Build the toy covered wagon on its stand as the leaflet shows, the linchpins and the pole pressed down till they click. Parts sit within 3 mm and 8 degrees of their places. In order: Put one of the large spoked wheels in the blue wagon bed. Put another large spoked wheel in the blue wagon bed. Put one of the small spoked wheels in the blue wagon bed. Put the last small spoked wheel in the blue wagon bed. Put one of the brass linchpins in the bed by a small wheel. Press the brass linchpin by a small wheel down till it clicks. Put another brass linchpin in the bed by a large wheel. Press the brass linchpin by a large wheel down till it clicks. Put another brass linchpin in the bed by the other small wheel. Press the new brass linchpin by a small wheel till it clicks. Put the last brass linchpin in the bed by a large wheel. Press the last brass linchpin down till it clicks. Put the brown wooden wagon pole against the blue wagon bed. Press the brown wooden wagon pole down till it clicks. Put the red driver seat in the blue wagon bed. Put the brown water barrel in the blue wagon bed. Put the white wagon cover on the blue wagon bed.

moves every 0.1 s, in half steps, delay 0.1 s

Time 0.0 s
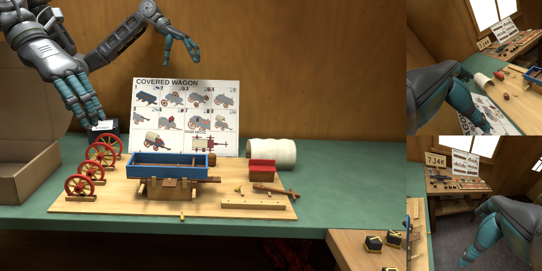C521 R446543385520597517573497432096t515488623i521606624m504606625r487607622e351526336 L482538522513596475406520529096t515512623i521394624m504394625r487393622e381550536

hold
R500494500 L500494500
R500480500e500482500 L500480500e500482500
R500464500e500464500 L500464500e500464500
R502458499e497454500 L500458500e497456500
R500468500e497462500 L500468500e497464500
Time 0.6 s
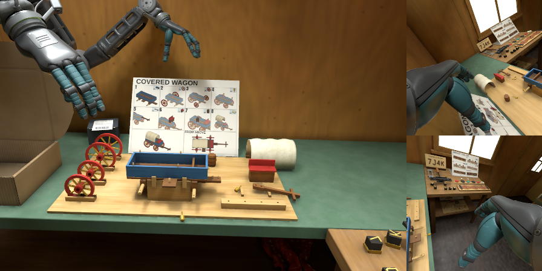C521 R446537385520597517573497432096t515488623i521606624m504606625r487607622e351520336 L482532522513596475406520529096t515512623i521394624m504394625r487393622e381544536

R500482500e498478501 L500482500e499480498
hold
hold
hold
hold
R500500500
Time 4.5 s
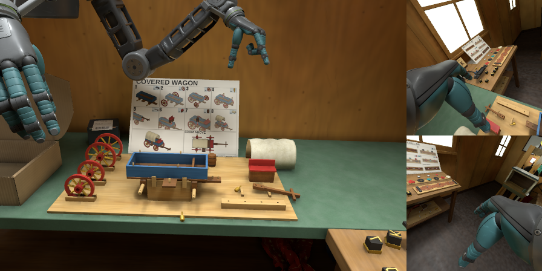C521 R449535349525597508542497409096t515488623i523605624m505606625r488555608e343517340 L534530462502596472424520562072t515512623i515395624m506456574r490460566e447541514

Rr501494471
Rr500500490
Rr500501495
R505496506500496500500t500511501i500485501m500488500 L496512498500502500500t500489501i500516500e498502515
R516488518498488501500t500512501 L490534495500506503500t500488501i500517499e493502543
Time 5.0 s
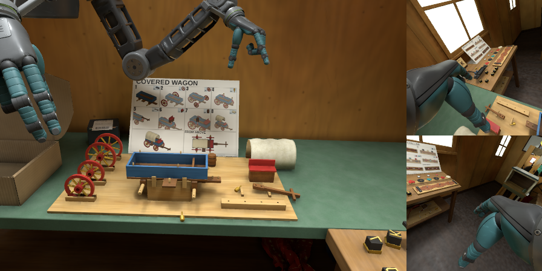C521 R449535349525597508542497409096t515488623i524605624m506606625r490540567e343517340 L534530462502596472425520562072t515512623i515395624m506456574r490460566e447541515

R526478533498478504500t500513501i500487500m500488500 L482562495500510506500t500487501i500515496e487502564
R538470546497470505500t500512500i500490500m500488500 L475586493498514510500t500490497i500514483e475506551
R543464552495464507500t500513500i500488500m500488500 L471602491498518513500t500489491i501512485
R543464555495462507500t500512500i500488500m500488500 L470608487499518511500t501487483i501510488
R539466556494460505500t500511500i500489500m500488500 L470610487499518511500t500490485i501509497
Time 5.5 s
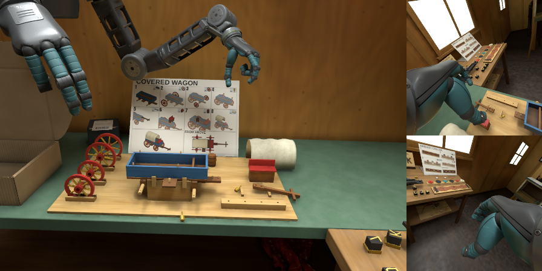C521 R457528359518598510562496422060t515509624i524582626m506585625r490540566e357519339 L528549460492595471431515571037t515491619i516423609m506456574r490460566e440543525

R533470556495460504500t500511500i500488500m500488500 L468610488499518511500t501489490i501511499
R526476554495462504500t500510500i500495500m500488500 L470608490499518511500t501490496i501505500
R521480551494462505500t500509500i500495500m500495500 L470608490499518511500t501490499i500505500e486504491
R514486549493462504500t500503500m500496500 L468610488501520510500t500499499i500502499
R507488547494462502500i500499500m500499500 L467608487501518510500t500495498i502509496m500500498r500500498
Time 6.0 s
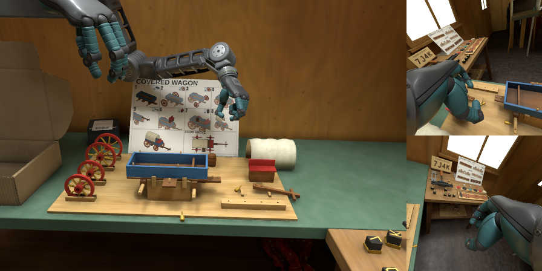C521 R463521374510599509586496449032t515523624i524570626m506570625r490540566e370518339 L520578457477594474442509581016t517475606i517433608m506456574r490460566e436544524

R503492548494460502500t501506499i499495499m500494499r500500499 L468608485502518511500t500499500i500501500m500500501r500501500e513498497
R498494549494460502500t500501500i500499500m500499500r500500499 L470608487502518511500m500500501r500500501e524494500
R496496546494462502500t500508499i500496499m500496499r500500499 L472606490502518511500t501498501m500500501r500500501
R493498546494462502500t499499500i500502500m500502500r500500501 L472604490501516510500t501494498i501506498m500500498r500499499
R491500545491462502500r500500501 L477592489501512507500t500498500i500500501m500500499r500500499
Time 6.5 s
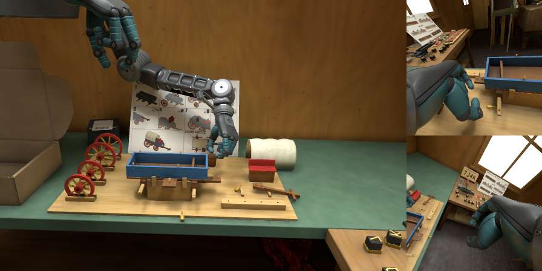C521 R463520386505600506598496482023t515528624i524566625m506566625r490540565e374518338 L511606454464591480456502590012t517473606i517435608m506456574r490460566e442543521

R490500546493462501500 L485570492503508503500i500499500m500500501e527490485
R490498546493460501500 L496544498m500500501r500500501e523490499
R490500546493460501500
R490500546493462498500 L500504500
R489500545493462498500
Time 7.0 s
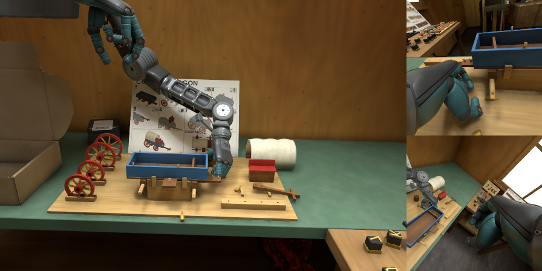C521 R460520397503600500598497517027t515526624i523568625m506568625r490540566e377517339 L509619453461590483460500592011t517471606i518435607m506457574r490459566e446542519

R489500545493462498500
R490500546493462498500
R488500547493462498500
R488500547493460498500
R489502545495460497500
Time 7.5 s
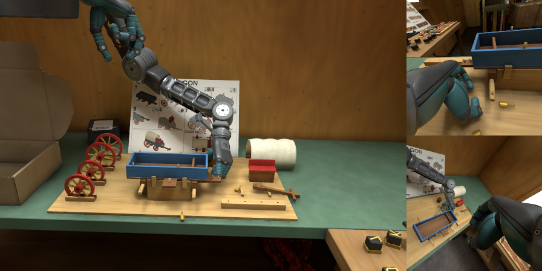C521 R457520409506600495587497550027t515526624i523568625m506568625r490540566e383517340 L509619453461591483460500592011t517471606i518435607m506457574r490459566e446542519

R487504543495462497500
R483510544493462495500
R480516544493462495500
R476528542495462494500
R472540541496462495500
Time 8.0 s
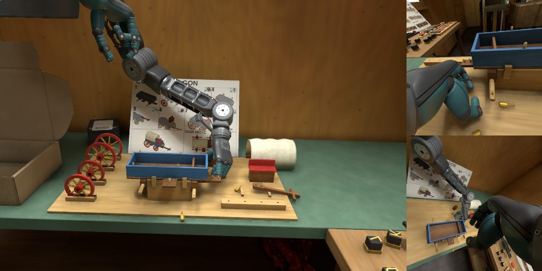C521 R453522420513599492564498577027t515526624i523568625m506568625r490540566e385518342 L509619453461591483460500592011t517471606i518435607m506457574r490459566e446542519

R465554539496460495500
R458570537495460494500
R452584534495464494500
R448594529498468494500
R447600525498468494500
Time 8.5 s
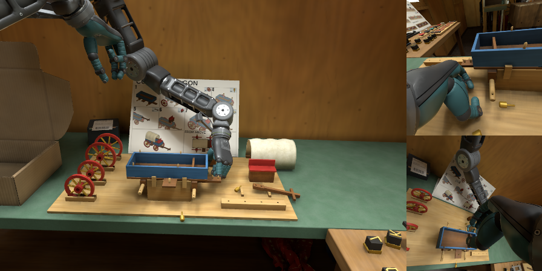C521 R444540430520598493535499594027t515526624i523568625m506568625r490540566e375522342 L509619453461590483460500592011t517471606i518435607m506457574r490459566e446542519

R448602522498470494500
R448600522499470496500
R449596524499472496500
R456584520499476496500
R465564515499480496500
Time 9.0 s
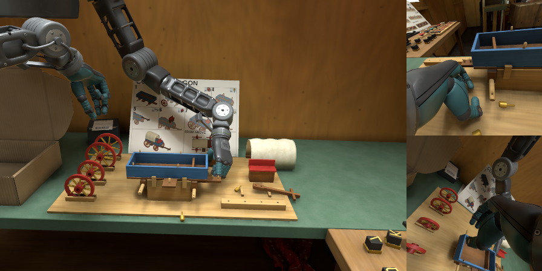C521 R431565436526597498509500600027t515526624i523568625m506568625r490540566e364523343 L509619453461590483460500592011t517471606i518435607m506457574r490459566e446542519

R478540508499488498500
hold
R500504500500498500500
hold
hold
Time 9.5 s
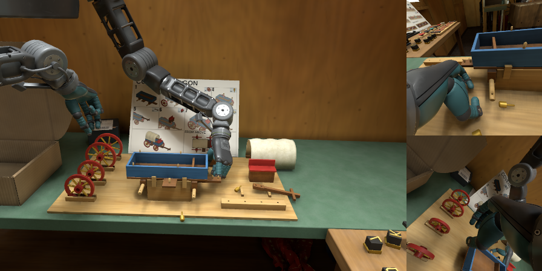C521 R427572438528596500501500600027t515526624i523568625m506568625r490540566e363524343 L509619453461591483460500592011t517471606i518435607m506457574r490459566e446542519

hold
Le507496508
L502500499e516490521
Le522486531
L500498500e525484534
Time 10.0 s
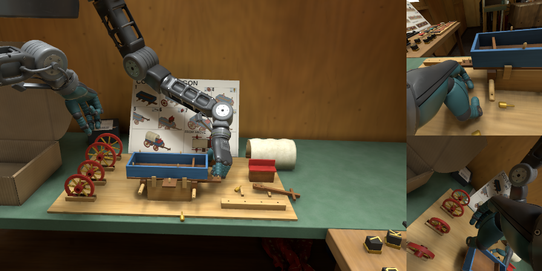C521 R427572438528596500501500600027t515526624i523568625m506568625r490540566e363524343 L509619453461591483460500592011t517471606i518435607m506457574r490459566e449540522

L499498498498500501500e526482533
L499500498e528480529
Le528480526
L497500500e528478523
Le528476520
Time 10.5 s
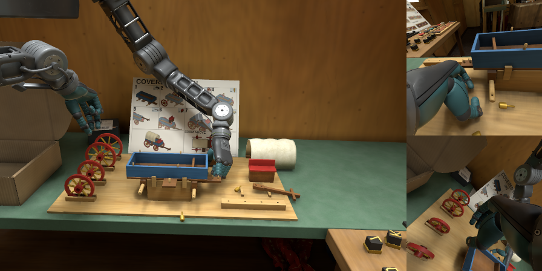C521 R427572438528596500501500600027t515526624i523568625m506568625r490540566e363524343 L509619453461590483460500592011t517471606i518435607m506457574r490459566e456535530

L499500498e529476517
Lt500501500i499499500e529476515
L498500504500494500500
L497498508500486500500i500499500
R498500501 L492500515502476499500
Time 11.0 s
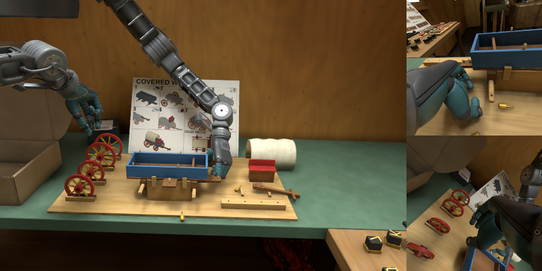C521 R427572438528596500501500600027t515526624i523568625m506568625r490540566e363524343 L509619453462591482457500590012t517472606i517434607m506457574r490459566e460531535

L492498518503468497500e484492554
L492498521503464497500e486486557
L492498521503462497500
L490500522503462497500
L489498521503462497500
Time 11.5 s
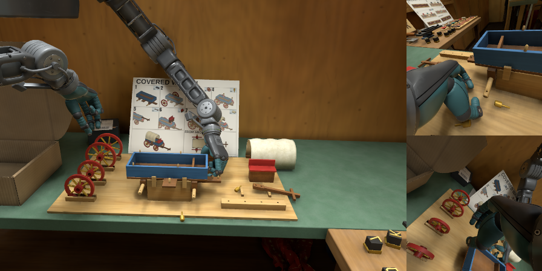C521 R427572438528596500501500600027t515526624i523568625m506568625r490540566e363524343 L507619458470592474432499574012t517472606i518434607m506457574r490459566e456527548

L489496521503462497500
R498500515 L501504513501506502500
hold
hold
R501500504
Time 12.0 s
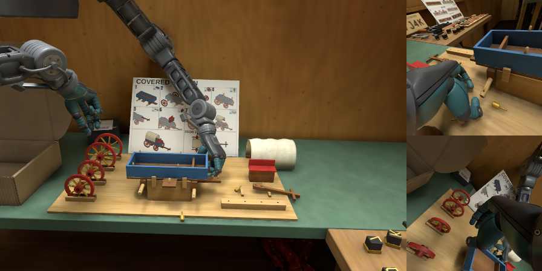C521 R427572437527596499501500600027t515526624i523568625m506568625r490540566e363524343 L507619458472592473428499570012t517472606i518434607m506457574r490459566e456527549

hold
L500500500
L500500494
L501500489
L501500483
L499500490
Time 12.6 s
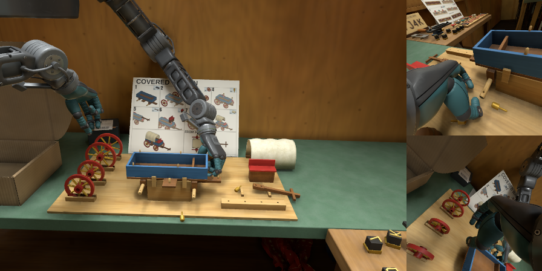C521 R427572438528596500501500600027t515526624i523568625m506568625r490540566e363524343 L507619456472592473428499570012t517472606i518434607m506457574r490459566e456528547

hold
hold
hold
Le493504498
Le478518496
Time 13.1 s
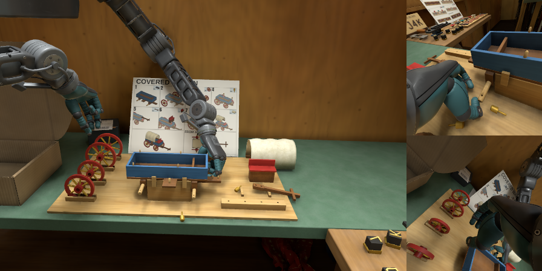C521 R427572438528596500501500600027t515526624i523568625m506568625r490540566e363524343 L507619455472592473429499570012t517472606i518434607m506457574r490459566e456528547

L500500500e465528491
Le457532487
L501500502e456532483
Le455532479
L501500502e455532473
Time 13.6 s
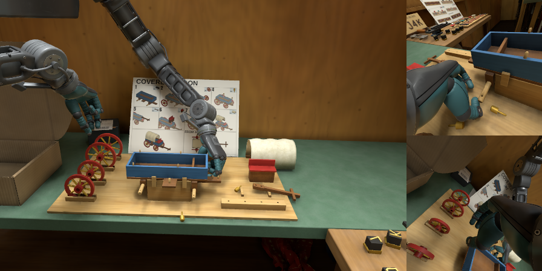C521 R427572438527596500501500600027t515526624i523568625m506568625r490540566e363524343 L507619455472592473429499570012t517472606i518434607m506457574r490459566e446536543

L501500502e455530470
Le457528466
L501500502502500499500e457526460
L501500502e457524458
Le460522455
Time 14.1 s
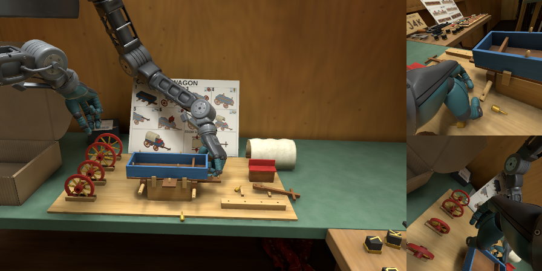C521 R427572438528596500501500600027t515526624i523568625m506568625r490540566e363524343 L507619455472592473429499570012t517472606i518434607m506457574r490459566e434543533

L501502502
Le488506484
L501500502
hold
hold
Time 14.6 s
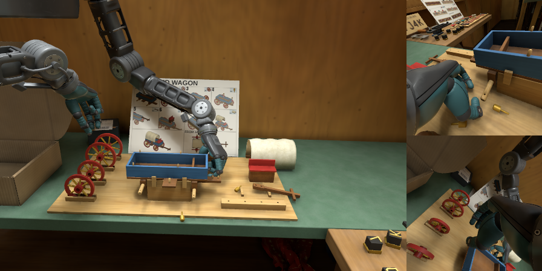C521 R427572438528596500501500600027t515526624i523568625m506568625r490540566e363524343 L507619455472592473429499570012t517472606i518434607m506457574r490459566e431545529

R495508518 L518488505502500499500
R489516539 L536476508503502497500t500497499i500502499r500500499
R482524564 L552466510503504497500t501500500i499500500r500501500
R476528579 L556462509505504496500t500496499i500503499m500500499r500500499
R472534589 L560452508505506493500t501494498i501506498m500500497r500500497
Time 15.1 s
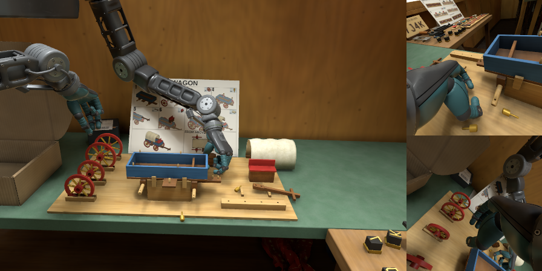C521 R425576447527596500501500600027t515526624i523568625m506568625r490540566e364531351 L514614457473593475430499572011t517471606i517434607m506457574r490460566e437543529

R473534590 L565444507506510492500t500492497i501508497
R473538585 L569432503509514489500t500502501i500498501m500500501r500500501
R478540572 L574424499509516486500
R484540546 L577424499511516485500
R495538518 L578426501511518485500t500503501
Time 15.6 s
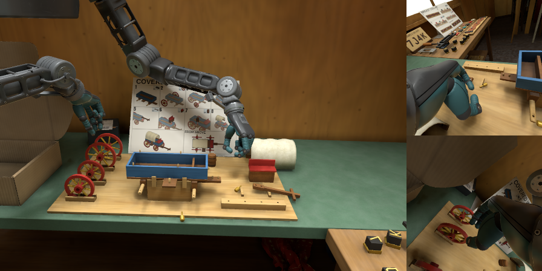C521 R418586468527596499502500600027t515526624i523568625m506568625r490540566e363541367 L532598458480597484438500579008t518469606i518436607m506457573r490460566e452537528

R498524501 L581428498510518484500
R499510498 L581434498508518482500
L582442500510518481500
L579450500511518482500
L565460499508516485500
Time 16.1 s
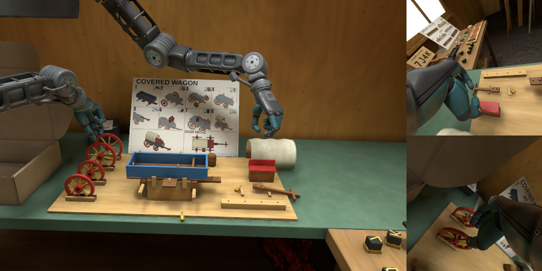C521 R418590469527596499502500600027t515526624i523568625m506568625r490540566e363541368 L554581459493600496452501588011t517471606i518435607m506457574r490460566e469526522

L545472500505510490500
L523486501503506495500
R500500500
hold
hold
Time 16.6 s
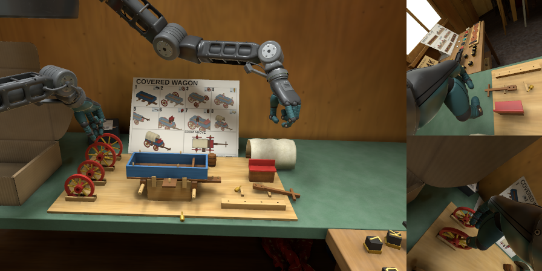C521 R418590469527596499502500600027t515526624i523568625m506568625r490540566e363541368 L562575459500600500458500591011t517471606i518435607m506457574r490460566e473522519

R499514496
R498528491501498502500
R495536491
R499530496
R500518500 L500500500
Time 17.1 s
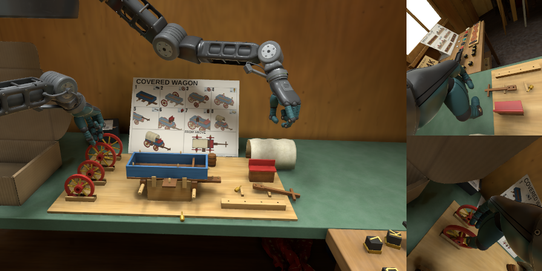C521 R417596468526596500501500600027t515526624i523568625m506568625r490540566e362541366 L562576459500600500458500591011t517471606i518435607m506457574r490460566e473522519

hold
hold
R500500500t500504500i500496500m500496500
hold
Rt500504500m500496500
Rt500504500i500496500m500495500
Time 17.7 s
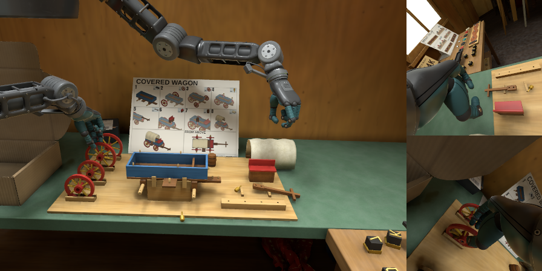C521 R417597468527596500501500600021t515529624i523565625m506565625r490540566e362541367 L562576459500600500458500591011t517471606i518435607m506457574r490460566e473522519

Ri500496500
Rt500503500m500495500
Rt500503500i500496500m500495500
Rt500503500i500496500m500495500
Rt500503500i500496500m500495500
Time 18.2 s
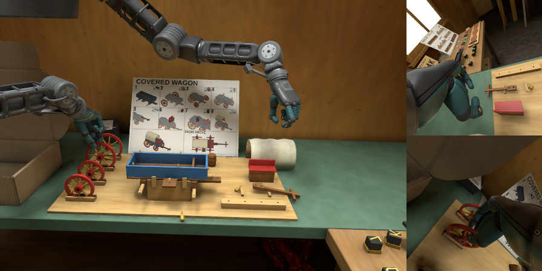C521 R417597468527596500501500600011t515533624i523560625m506558625r490540566e362541367 L562576459500600500458500591011t517471606i518435607m506457574r490460566e473522519

Rt500504500i500496500m500495500
Rt500504500i500496500m500495500
Rt500499500i500496500m500501500
Ri500495500m500501499
Rt501509498i500498499m500495498r500500499
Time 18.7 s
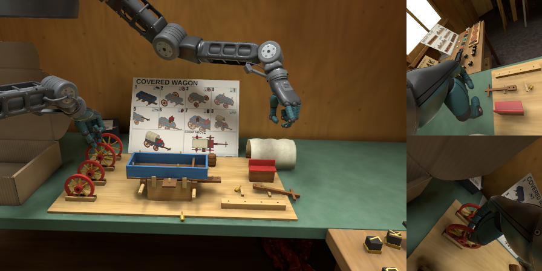C521 R417597468527596500501500600006t515534625i524555626m506555626r490540566e362541367 L562576459500600500458500591011t517471606i518435607m506457574r490460566e473522519

Rt502518494i499495497m500491496r500500497
Rt502524491i498493496m499489495
Rt502521492i498491496r500500497
Rm499489495r500500497
hold
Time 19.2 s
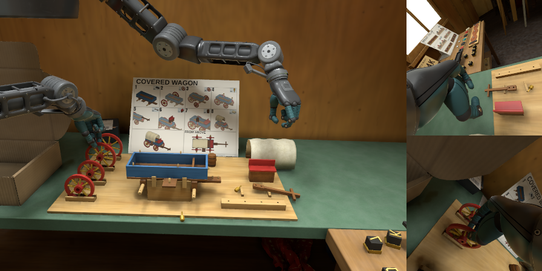C521 R417597468527596500501500600003t515537624i524555625m505554625r490540563e362541367 L562576459500600500458500591011t517471606i518435607m506457574r490460566e473522519

Rr500500497
hold
R500498500r500501497
R500482500
R506466500
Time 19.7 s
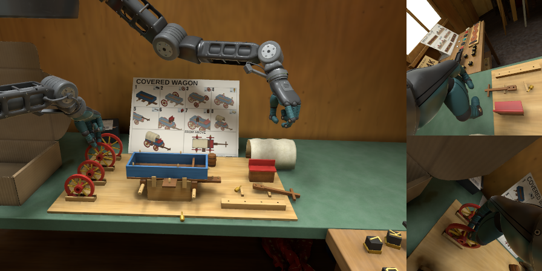C521 R417596468527596500501500600003t515536624i524555625m507554626r490541558e362541366 L562576459500600500458500591011t517471606i518435607m506457574r490460566e473522519

R531464499m499489494r500501498
R560472498
R587482496498500501500
R602486495
R609488497
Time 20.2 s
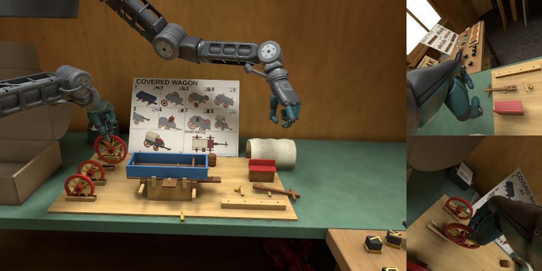C521 R434589467526597500501500600003t516536624i524555625m508554626r490542556e375541368 L562576459500600500458500591011t517471606i518435607m506457574r490460566e473522519

R608488496
R607490494500502500500
R601494494
R574514493497500500500
R540534491
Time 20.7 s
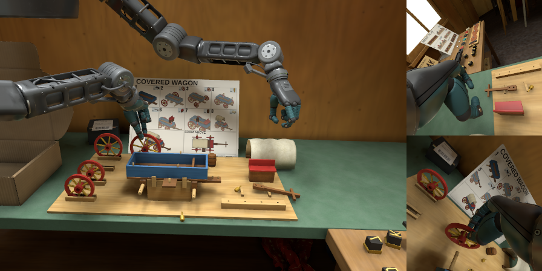C521 R459588466526597499501501600003t516536624i524555625m508554626r490542556e392538374 L562575459500600500458500591011t517471606i518435607m506457574r490460566e473522519

R513546491496500501500
R502542493
R500524497496500498500
R499510498
hold
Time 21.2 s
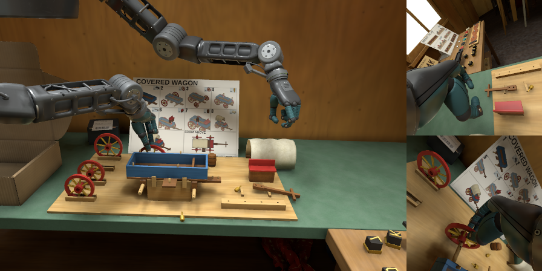C521 R461596465526597496501504600003t516536624i524555625m508554626r490542556e393538375 L562576459500600500458500591011t517471606i518435607m506457574r490460566e473522519

hold
R502498499503498500500t502520493i498492497m498488494r500501499
R502496499503496500500
R503496497503494500500
R503496500503494500500
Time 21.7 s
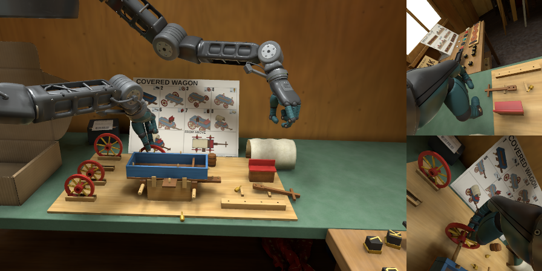C521 R461595464526597499499502600003t516536625i524555625m509553626r490543555e393538375 L562576459500600500458500591011t517471606i518435607m506457574r490460566e473522519

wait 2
R500500500
hold
Rm496488493
hold
R500500497500498500500
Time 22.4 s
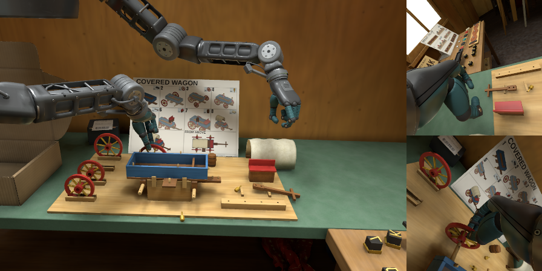C521 R462595465526597500497501600003t516536625i524555625m506553625r490543555e394537374 L562576459500600500458500591011t517471606i518435607m506457574r490460566e473522519

R500500497498498501500t502520492m500490494
R502500496497498500500
hold
R500500497499498498500
R499500493500498500500
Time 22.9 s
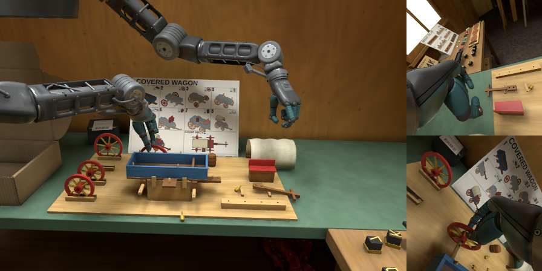C521 R462595464526597499496502600002t517536624i524555625m505553625r490543555e394537374 L562576459500600500458500591011t517471606i518435607m506457574r490460566e473522519

R499500490t500520492m501490495
R501500489
R499500490
R501500489
R501500489
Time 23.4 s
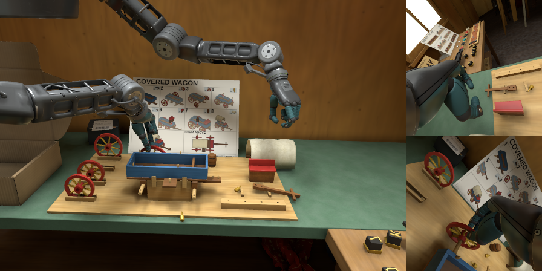C521 R462595461526597499495502600002t517536624i524555625m507553625r490543555e394536372 L562576459500600500458500591011t517471606i518435607m506457574r490460566e473522519

R501500489
R501500489
R501500489
R499500490
R499500490
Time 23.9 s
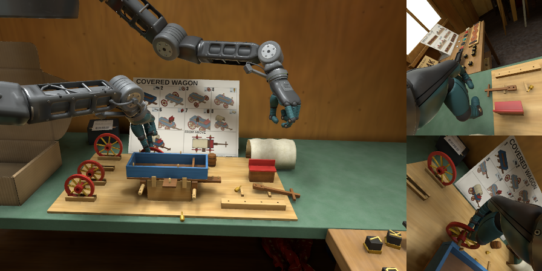C521 R462595459526597499495502600003t517536624i524555625m507553625r490543555e393536370 L562576459500600500458500591011t517471606i518435607m506457574r490460566e473522519

R501500489
R501500489
R501500489
R499500487
R501500489
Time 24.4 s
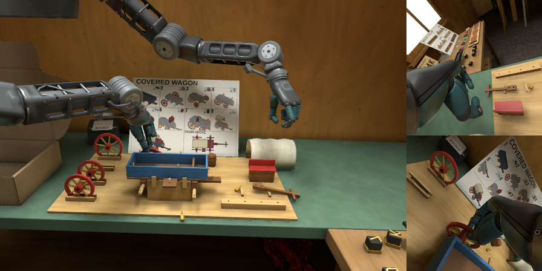C521 R462595456526597499495502600003t516536624i524555625m507553625r490543555e392535368 L562576459500600500458500591011t517471606i518435607m506457574r490460566e473522519

hold
R500500497
hold
hold
Rt499515495i498494498m498492496
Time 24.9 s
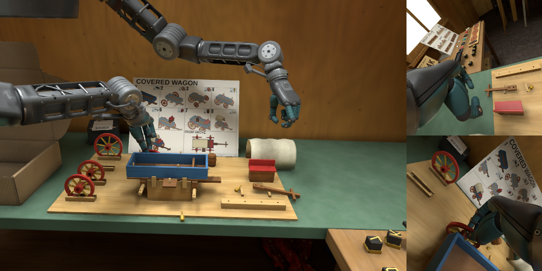C521 R462595455526597499495502600003t516536624i524555625m507553625r490543555e392535367 L562576459500600500458500591011t517471606i518435607m506457574r490460566e473522519

Rt500505499i499498500m499497499
Rt500499500i500501500m500501500
Rt500497500i501503500m501503500
Rt500496499i501505499m501505499
Ri500504500
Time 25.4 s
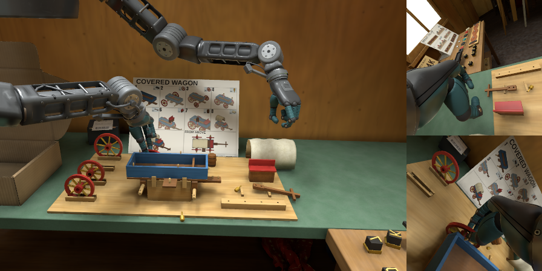C521 R462595455526597499495502600009t516533625i525558625m507556625r490543555e392535367 L562576459500600500458500591011t517471606i518435607m506457574r490460566e473522519

Rt500499500m500505500r500499502
Rr500499505
R500496500r500498505
R500480503497500500500t499501500r500499504
R501464507494502500500r500499504
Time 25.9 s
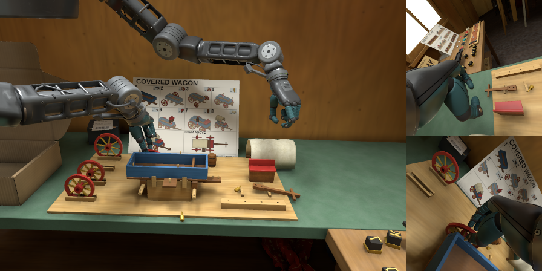C521 R461594455526597499495503600013t516532625i524561626m507561625r490541561e392535367 L562576459500600500458500591011t517471606i518435607m506457574r490460566e473522519

R502468517484504500500m499500500r500499504
R500482527473508502500r500499504
R498494534464510502500
R499500533463510500500
R499514530462510499500r500500501
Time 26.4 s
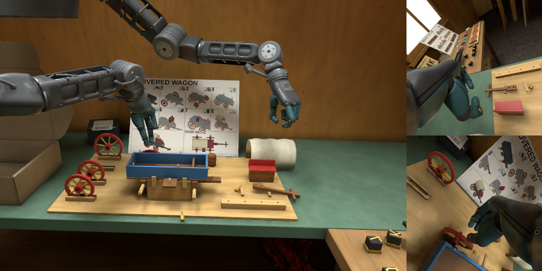C521 R461590460524594474501526596013t515533624i524561626m506561625r490540565e400535377 L562576459500600500458500591011t517471606i518435607m506457574r490460566e473522519

R499532530462510502500
R498560528464510502500
R499580523469508501500
R497574505480504502500
R498552489
